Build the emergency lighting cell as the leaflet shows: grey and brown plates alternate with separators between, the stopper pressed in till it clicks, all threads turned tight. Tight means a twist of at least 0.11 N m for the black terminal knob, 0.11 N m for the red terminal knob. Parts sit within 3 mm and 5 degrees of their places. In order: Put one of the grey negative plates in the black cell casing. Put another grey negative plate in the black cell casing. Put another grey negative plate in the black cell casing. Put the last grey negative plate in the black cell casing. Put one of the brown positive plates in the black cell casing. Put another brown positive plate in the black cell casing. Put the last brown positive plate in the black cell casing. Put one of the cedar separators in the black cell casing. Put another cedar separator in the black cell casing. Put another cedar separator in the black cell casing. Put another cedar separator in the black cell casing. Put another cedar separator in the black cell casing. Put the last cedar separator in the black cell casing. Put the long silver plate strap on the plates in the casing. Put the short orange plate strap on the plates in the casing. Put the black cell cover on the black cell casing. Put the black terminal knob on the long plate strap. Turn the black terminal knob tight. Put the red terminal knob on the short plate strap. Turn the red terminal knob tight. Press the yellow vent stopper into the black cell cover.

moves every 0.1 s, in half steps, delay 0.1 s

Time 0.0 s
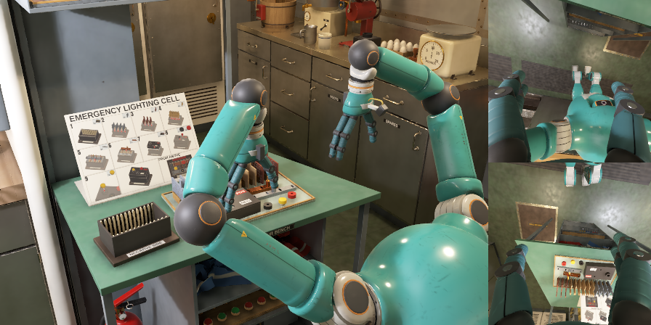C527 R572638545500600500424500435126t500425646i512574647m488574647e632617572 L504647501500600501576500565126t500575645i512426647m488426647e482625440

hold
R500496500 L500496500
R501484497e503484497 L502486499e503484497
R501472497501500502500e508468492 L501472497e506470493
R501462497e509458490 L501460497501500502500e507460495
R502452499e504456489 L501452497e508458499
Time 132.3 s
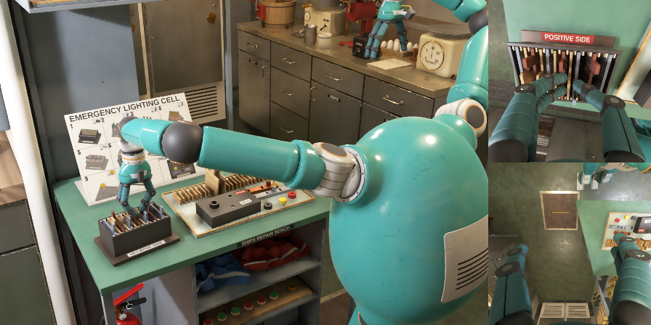C527 R610598635500600500417500445126t500425646i512574647m488574647e674576619 L426686548496600497580505560008t500513645i512488646m488488645e470611491

L507462510m500499501
L518458527t500501500i500499500
L536466547500502500500
L553484571500504500500
L564498585500506500500t500501500e500484555
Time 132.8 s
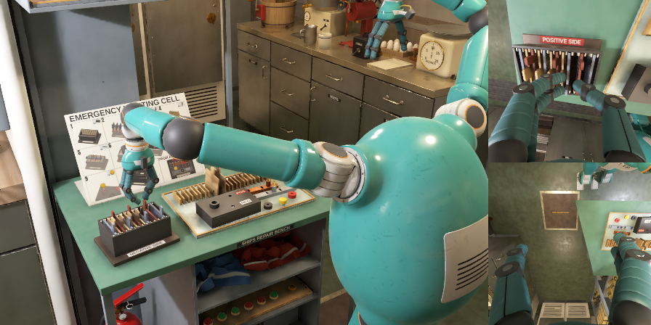C527 R610598634500600500417500444126t500425646i512574647m488574647e674576619 L430677553496600498580505560011t500514645i512486646m488486647e471609492

L566502591500506500500e502486563
L566500589500504500500
L567502588499504498500
L567502588499504498500
L568500590500504500500
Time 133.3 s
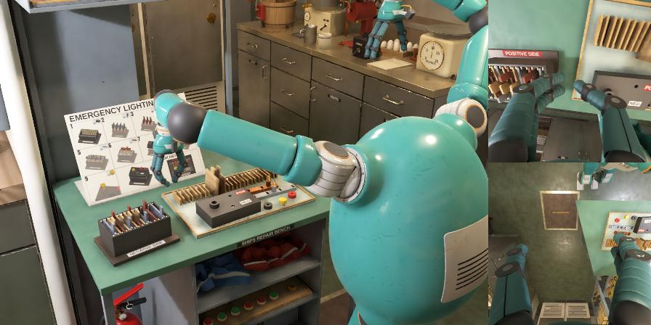C527 R610598635500600500417500445126t500425646i512574647m488574647e674576618 L447677577496600497583505556012t500515645i512486646m488486647e471606509

L566500591502506499500e517494578
L566500589502506499500
L567500588500504500500
L566498591500504500500
L562502582502504499500
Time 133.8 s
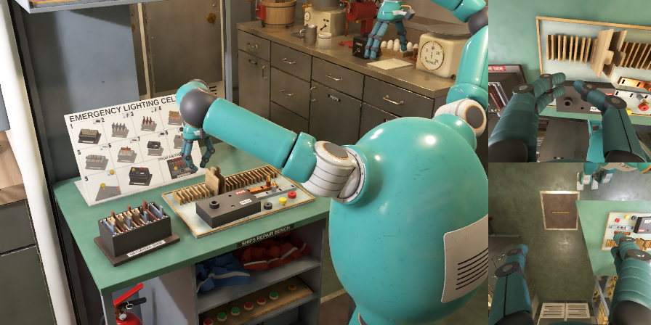C527 R610598635500600500417500445126t500425646i512574647m488574647e674577619 L465677602496600497585505552012t500515645i512486646m488486647e476606531

L555502570502504499500
L538506551
L520516530500502500500
L507520512
L502514504
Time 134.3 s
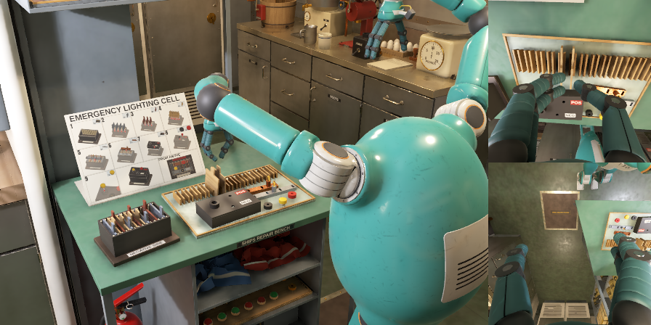C527 R610598635500600500417500445126t500425646i512574647m488574647e674577619 L478678618496600497587504550012t500515645i512486646m488486647e483609547

L500506500
L499504498
L499502498
hold
hold
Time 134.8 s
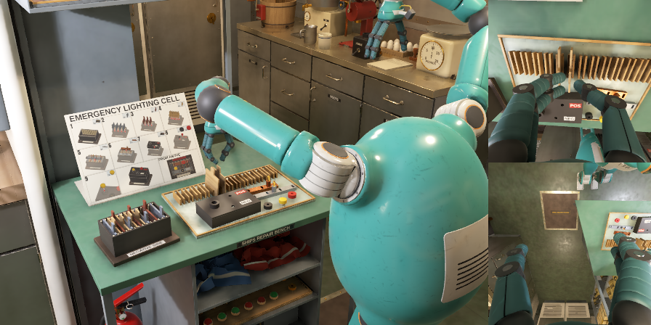C527 R610598635500600500417500444126t500425646i512574647m488574647e674577619 L478681619496600498587504550012t500515645i512486646m488486647e483610547

hold
L503514501e503498503
L503528501
L503532501
R500500500 L500530500t500496500i500503500m500504500
L500520500t500495500i500504500m500505500
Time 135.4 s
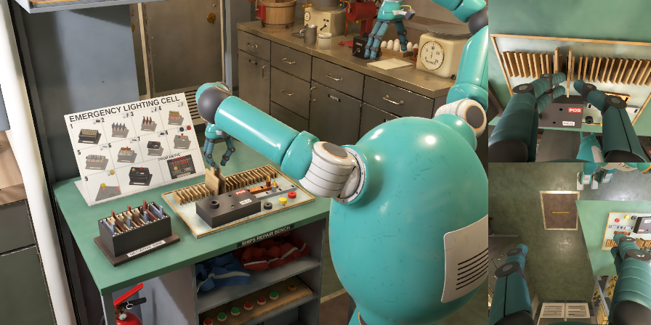C527 R610598635500600500417500445126t500425646i512574647m488574647e674577619 L478686619496600498587504550012t500515645i512486646m488486647e483611548

Lm500505500
Lt500495500i500504500m500506500
L500500500t500495500i500504500m500505500
Lt500501500i500504500m500501499
Lt500498499i500501500m500503499
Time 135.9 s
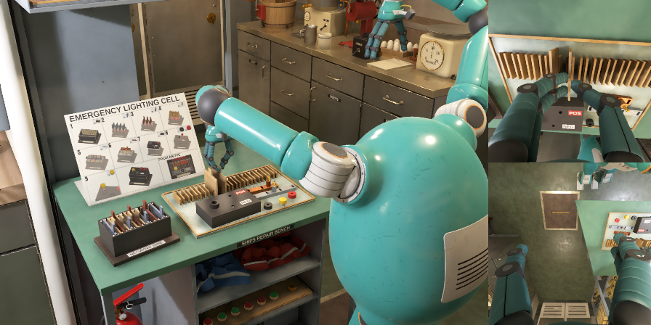C527 R610598635500600500417500444126t500425646i512574647m488574647e674577619 L478688619496600498587504550001t500509646i512490647m488491648e483612548

Lt500494497i500503498m500506497
Lt500489495i500505497m500508497
L500494500t500489495i500506497
L500486500m500508497
L501478502t500491496
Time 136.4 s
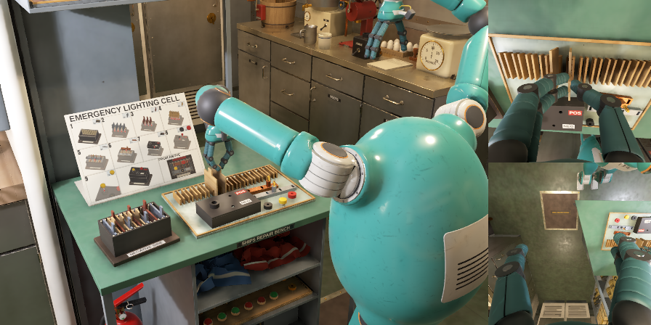C527 R610598635500600500417500445126t500425646i512574647m488574647e674577619 L478687619496600498587504550000t500508645i512491646m488492647e483612548

L500478500
L500486500
L500494500
hold
hold
L500484500
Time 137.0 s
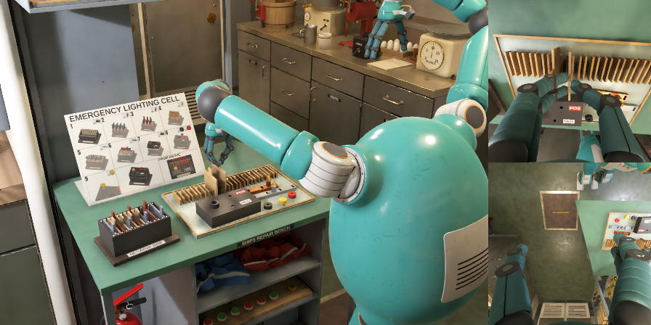C527 R610598635500600500417500445126t500425646i512574647m488574647e674577619 L478683619496600498587504550000t500509645i512491646m488492647e483610548

L500462500
L498430501
L497410499
L493410488
L482428473501498502500
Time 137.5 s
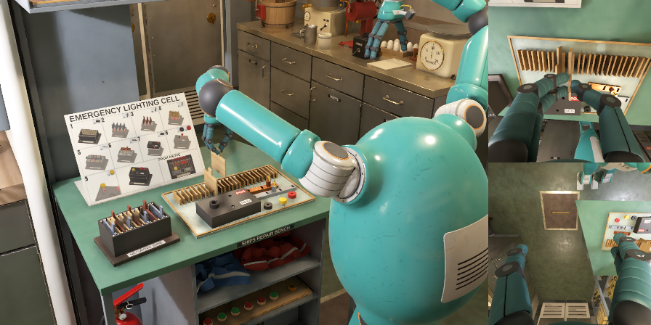C527 R610598635500600500417500445126t500425646i512574647m488574647e674577619 L478670619496600498587504550000t500509645i512491646m488492647e485605546

L464458448
L447482425503496501500e468480422
L439496411503496501500e464488409
L437498407503496501500e467494405
L437500407503494501500e471502406
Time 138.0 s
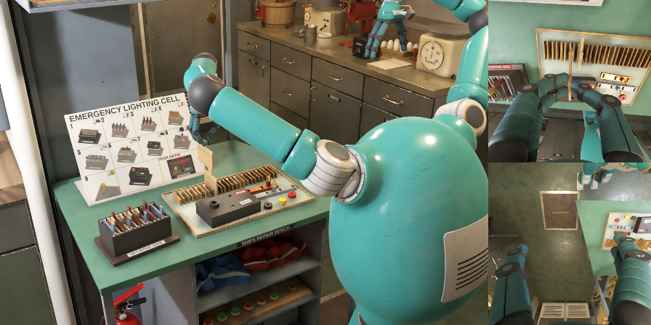C527 R610598635500600500417500444126t500425646i512574647m488574647e674577619 L468659603495600500585504552000t500509645i512491646m488492647e479599530

L437500407503494503500e478502407
L437498407503496503500
L436500406501496502500
L435500406501496502500
L437500407503496503500
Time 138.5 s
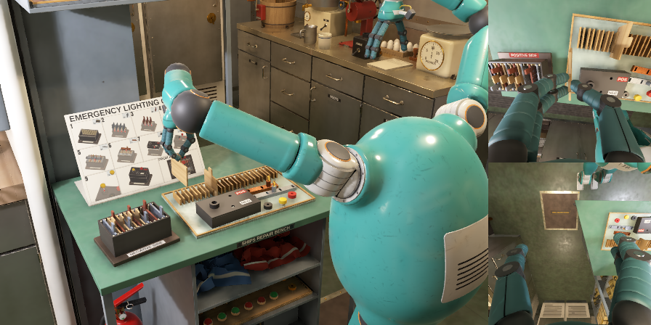C527 R610598634500600500417500445126t500425646i512574647m488574647e674576619 L450659578493600503583504556000t500509645i512491646m488492647e473600505

L437500407503496503500
L440500413502496504500
L451504430501496502500
L467512449501498502500
L481524471501498502500
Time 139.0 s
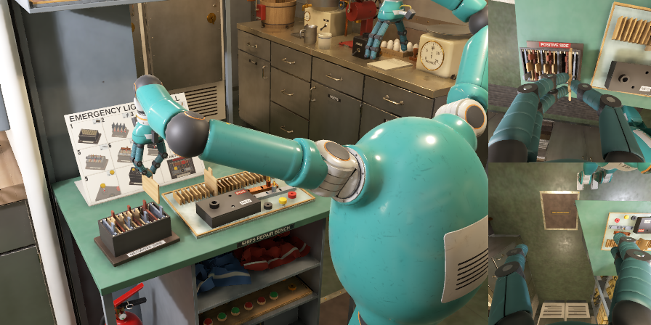C527 R610598634500600500417500444126t500425646i512574647m488574647e674576619 L435660554491599505581504559000t500509645i512491646m488492647e473605485

L490534487
L496528495
L500516500
hold
L500502500
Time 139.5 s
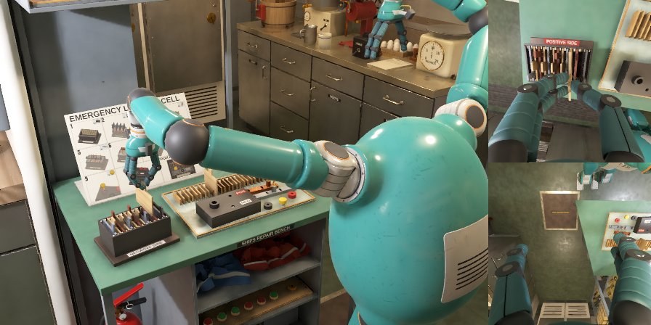C527 R610598635500600500417500445126t500425646i512574647m488574647e674576619 L432666550490599505580505560000t500509645i512491646m488492647e473607482

hold
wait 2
L500506500499504498500
L499512498499508498500
L499516498499506498500
L499518498
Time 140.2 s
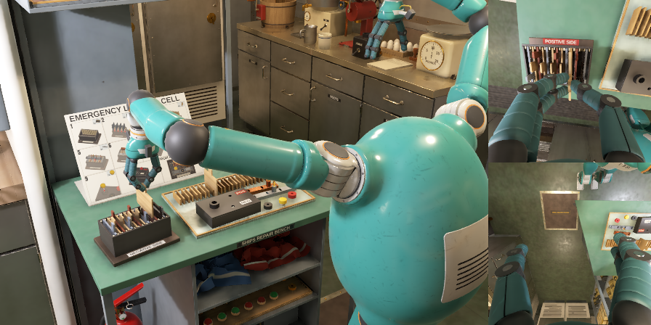C527 R610598635500600500417500445126t500425646i512574647m488574647e674576619 L432667550491599505582505557000t500509645i512491646m488492647e473607482

L502518499
L504516498
L500520500497500497500e497496512
L495526504491500495500e492496532
L491534510490500491500e490498546
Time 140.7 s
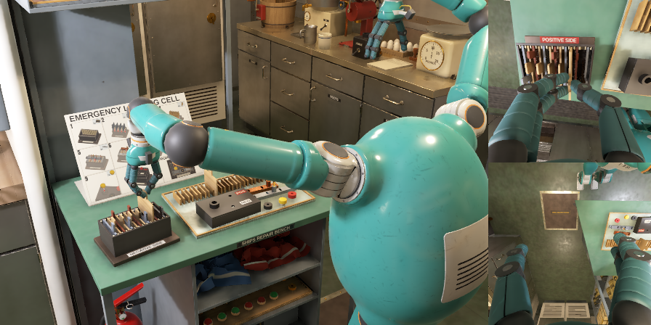C527 R610598634500600500417500445126t500425646i512574647m488574647e674576619 L432673550492600504582504557000t500509645i512491646m488492647e473608483

L492544512488500492500e488508547
L495544509493500494500
L498546501
L499530498
L502516499
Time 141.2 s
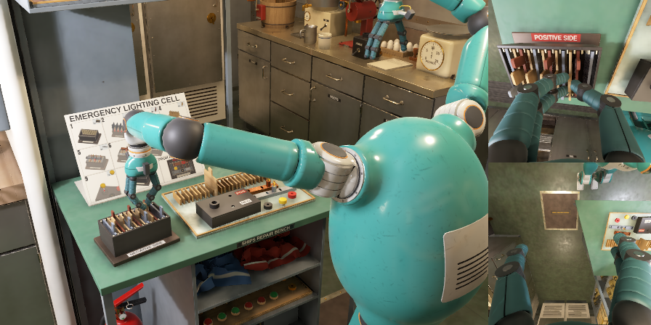C527 R610598635500600500417500444126t500425646i512574647m488574647e674577619 L430684552498600497583503556000t500509645i512491646m488492647e470610492

L501506502
hold
hold
hold
Lt500493497i500505498m500506497
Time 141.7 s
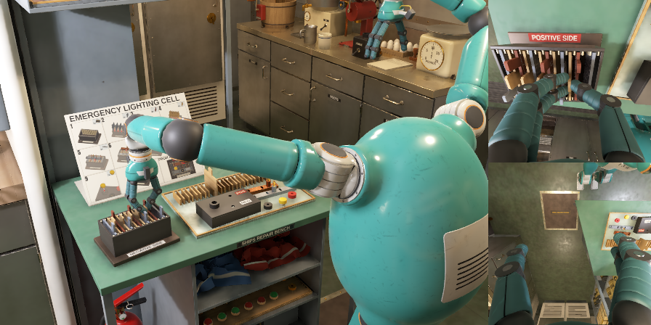C527 R610598635500600500417500445126t500425646i512574647m488574647e674577619 L430686552498600497583504556000t500509645i512491646m488492647e470610493

Lt500498499i500502499m500502499
Lt500501500i500499500m500499500
Lt500502500i500498500m500498500
Lt500503500i500497500m500496500
Lt500504500i500496500m500495500
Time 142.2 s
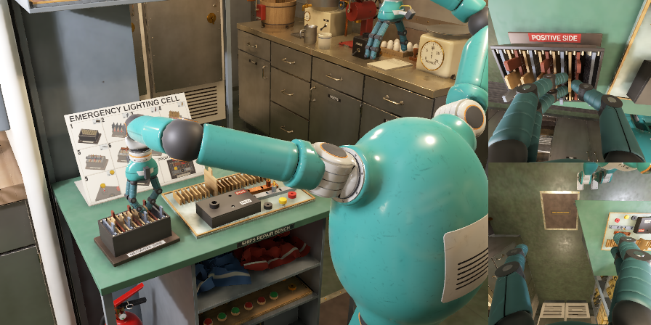C527 R610598635500600500417500445126t500425646i512574647m488574647e674577619 L430686552498600497583504556003t500511645i512490646m488491647e470610493

Li500497500
Lm500495501
L499498498i500498500m500495501
L499486498m500495501
L501470502i500498500m500495501
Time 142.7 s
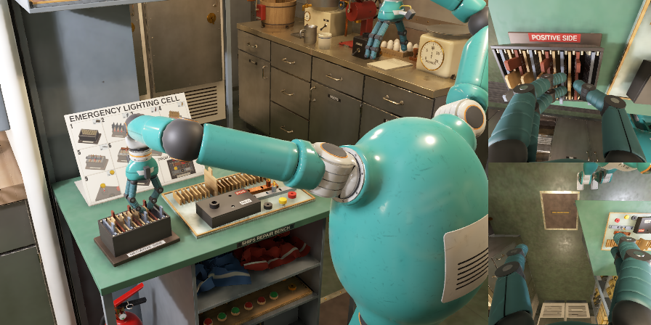C527 R610598635500600500417500445126t500425646i512574647m488574647e674577619 L430685552498600497583504556010t500514646i512487646m488488646e470610493

L511460519500502500500i500500501
L523460538m500499500
L541474563500502500500t500501500m500501500
L553492581501502502500e501486552
L560500591501504502500e503486566
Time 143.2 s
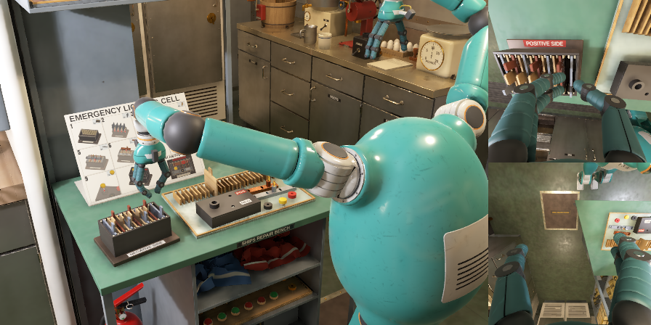C527 R610598634500600500417500445126t500425646i512574647m488574647e674577619 L437677562498600497583504555012t500515646i512486647m488485647e470608496

L561500593
L560502591500502500500
L560502591500502500500
L561500593502502499500
L561500593502504499500e519498583
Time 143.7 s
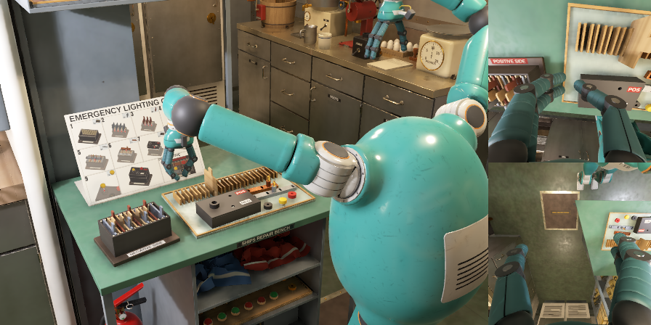C527 R610598635500600500417500445126t500425646i512574647m488574647e674576618 L453677587497600497585504553012t500515646i512486647m488485647e472606516

L560502591e526498585
L558502590501502502500
L552498582501502502500
L544504566500502500500
L528510542502502499500
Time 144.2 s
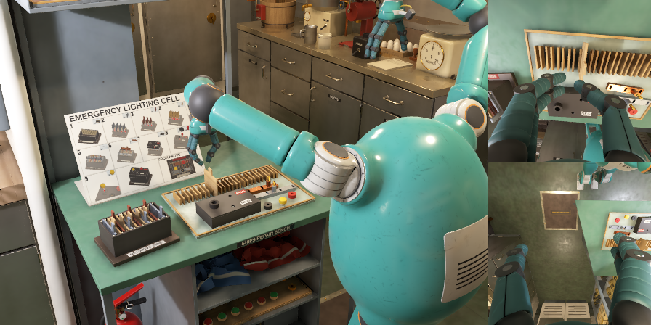C527 R610598635500600500417500445126t500425646i512574647m488574647e674576619 L468677611496600497586505551012t500515646i512486647m488486647e479606538

L513518520
L502516505
L500510500
L500506500
hold
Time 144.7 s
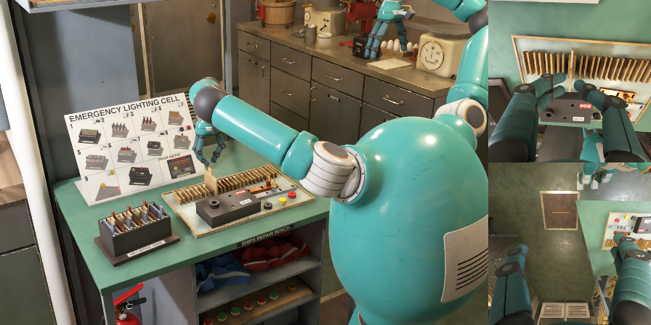C527 R610598634500600500417500444126t500425646i512574647m488574647e674576619 L471680615496600498586504550012t500515646i512486647m488486647e481609544

hold
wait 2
L500514500
L503528501500502500500
L502534499
L500530500t500496500i500505500m500505500
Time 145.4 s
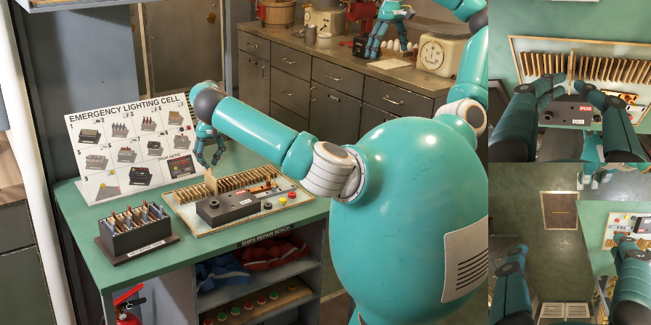C527 R610598635500600500417500445126t500425646i512574647m488574647e674576619 L472684615496600498587504550012t500515646i512486647m488486647e481611544

L500520500t500495500m500506500
L500508500t500495500i500506500m500506500
L500502500t500495500i500506500m500506500
Lt500495500i500505500m500506500
Lt500497499i500502499m500503499
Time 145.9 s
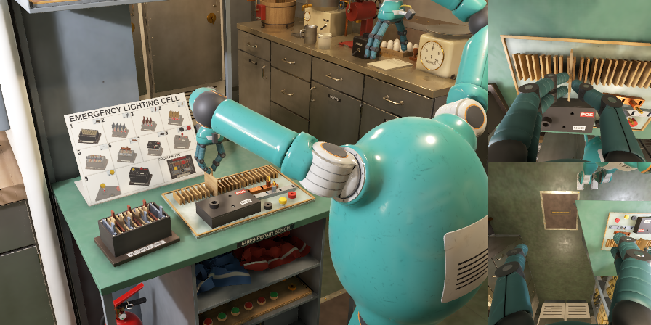C527 R610598635500600500417500445126t500425646i512574647m488574647e674576619 L472688615496600498587504550002t500511646i512491647m488491647e481613545

Lt500494496i500505497m500505497
Lt500490494i500507495m500507495
Li500507496m500507496
L500492500t500490496i500508497m500507497
L500484500
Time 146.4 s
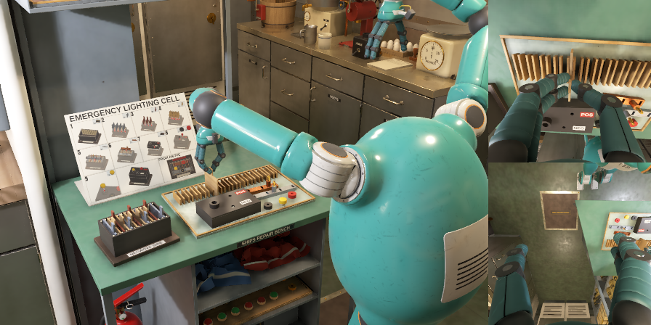C527 R610598635500600500417500445126t500425646i512574647m488574647e674576619 L472688615496600498587504550000t500509645i512492646m488493646e481613545

L500478500
L500478500
L500486500
hold
L500500500
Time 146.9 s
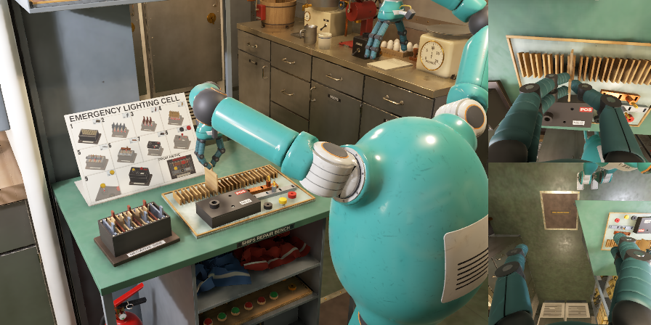C527 R610598635500600500417500444126t500425646i512574647m488574647e674576619 L472684615496600498587504550000t500509645i512492647m488492647e481611544

hold
L500496500
L500482500
L498464501
L498434501e512466497
L500410500
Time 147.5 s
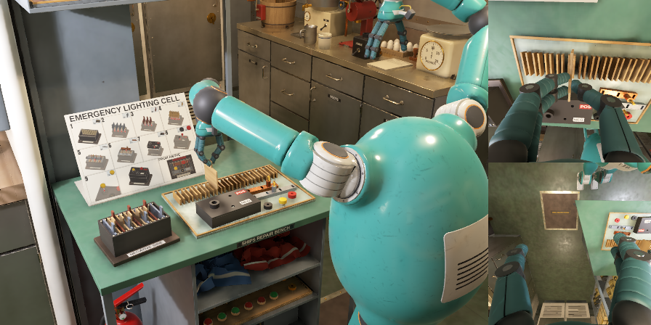C527 R610598635500600500417500445126t500425646i512574647m488574647e674576619 L471680615496600498587504550000t500509645i512492647m488492647e481609544

L495408489
L484428474
L468456447501498502500
L454480422503496503500
L445494406503494503500
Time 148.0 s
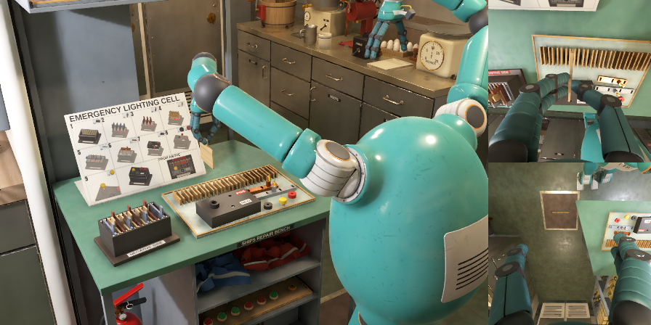C527 R610598635500600500417500445126t500425646i512574647m488574647e674576619 L468660609496600498586504550000t500509645i512492647m488492647e481600537

L445498404503494503500
L446500403503494503500e478498400
L444500402503494503500e484500404
L444500402503494501500e489506406
L444500402503496501500
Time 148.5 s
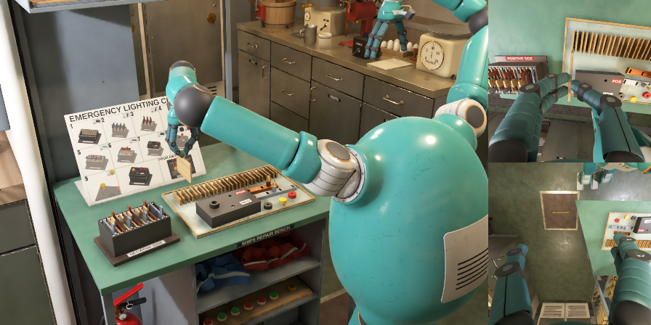C527 R610598635500600500417500444126t500425646i512574647m488574647e674576619 L453659583493600502583505555000t500509645i512492647m488492647e474599510

L445498404503496503500
L446500408503494503500
L458506425503496503500
L469512446501496502500
L482526469
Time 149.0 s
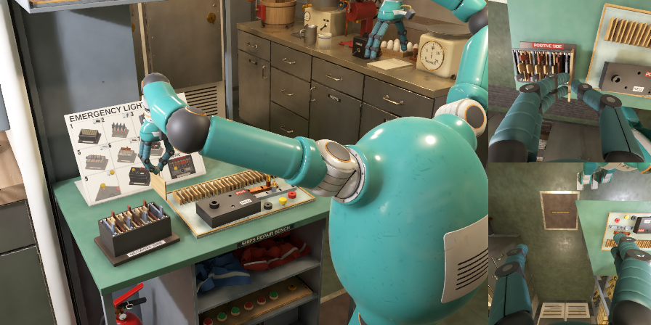C527 R610598634500600500417500444126t500425646i512574647m488574647e674577619 L439660558491599506581504559000t500509645i512492647m488492647e473603487

L491534484
L498528495
L499514498
L500506500
hold
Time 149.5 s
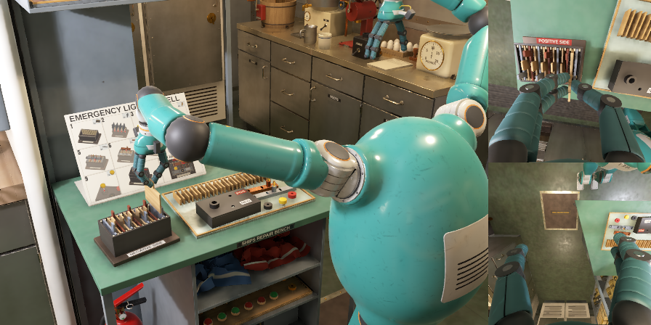C527 R610598635500600500417500445126t500425646i512574647m488574647e674577619 L436666554490599505580505560000t500509645i512492647m488492647e473606484

hold
hold
hold
L500506500501500502500
L500512500502500504500
L499516498
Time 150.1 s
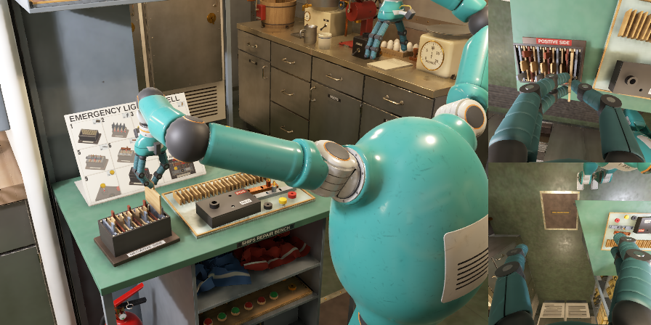C527 R610598635500600500417500445126t500425646i512574647m488574647e674577619 L436667554489599506580505560000t500509645i512492647m488492647e473606483

L499518498501500502500
L501518497
L504516498
L501520502497500497500
L496526506490500493500e493492534
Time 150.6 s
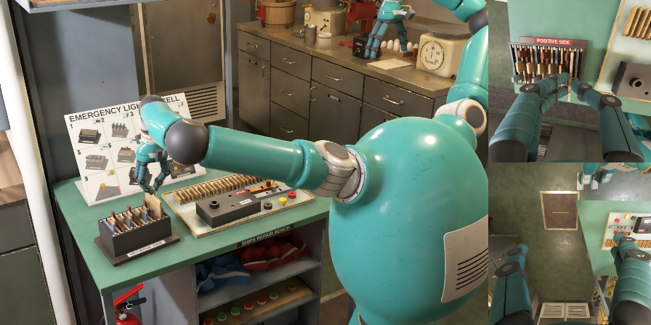C527 R610598635500600500417500444126t500425646i512574647m488574647e674577619 L437672553488599506580506560000t500509645i512492647m488492647e473607482

L491536510488500492500e492496545
L490540513490500491500
L494548507493500494500
L499544503
L502532499
